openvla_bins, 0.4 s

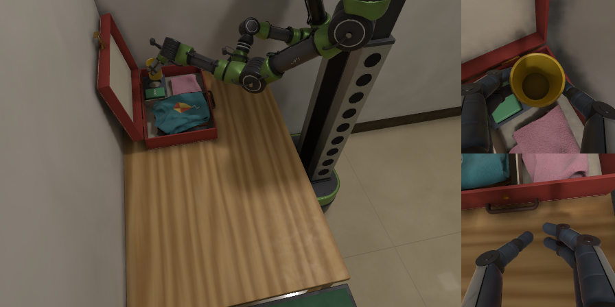R -25 -345 1448, -53 59 61, -21 -78 59, 12, tips 0 -15 146, 12 14 147, -12 14 147. L -337 -392 1430, -61 26 75, 36 -75 56, 55, tips 0 35 145, 12 -37 146, -12 -36 146. Base. Camera 1050, 1 -60 -80

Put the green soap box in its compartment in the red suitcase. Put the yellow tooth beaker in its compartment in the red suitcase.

128 128 128 128 128 128 25 128 128 128 128 128 128 128 128 128 120 138 147 128 128 128 81 128 128 128 128 128 128 128 128 128 128 128 128
